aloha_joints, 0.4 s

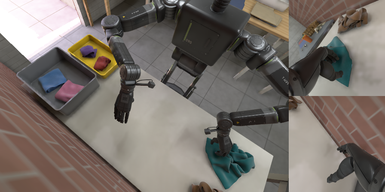R joints 78 33 -79 96 57 -66 42, 547 -77 203, 0 0 -100, 92 39 0, 96, tips 15 -12 123, 21 105 124, 4 106 125, -12 107 121, -28 104 102. L joints 78 73 -120 117 24 -77 127, 361 438 34, 4 7 -100, -55 -83 -8, 41, tips 15 -19 124, 21 -75 125, 4 -75 125, -13 -75 122, -28 -77 109. Torso joints 351. Base. Camera 713 95 892, -38 -21 -90, -60 79 7
[1.370, 1.267, -2.100, 2.044, 0.427, -1.339, 2.221, 0.43, 0.015, -0.019, 0.124, 0.021, -0.075, 0.125, 0.004, -0.075, 0.125, -0.013, -0.075, 0.122, -0.028, -0.077, 0.109, 1.368, 0.584, -1.384, 1.668, 0.988, -1.148, 0.730, 1.00, 0.015, -0.012, 0.123, 0.021, 0.105, 0.124, 0.004, 0.106, 0.125, -0.012, 0.107, 0.121, -0.028, 0.104, 0.102, 0.351, 0.000, 0.000, 0.000]

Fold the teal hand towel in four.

[1.364, 1.270, -2.101, 2.054, 0.410, -1.340, 2.230, 0.69, 0.015, -0.005, 0.124, 0.021, -0.089, 0.125, 0.004, -0.088, 0.125, -0.013, -0.089, 0.122, -0.027, -0.090, 0.109, 1.368, 0.584, -1.384, 1.668, 0.988, -1.147, 0.730, 1.00, 0.015, -0.012, 0.123, 0.021, 0.106, 0.124, 0.004, 0.107, 0.126, -0.012, 0.107, 0.121, -0.028, 0.105, 0.102, 0.351, 0.000, 0.000, 0.000]
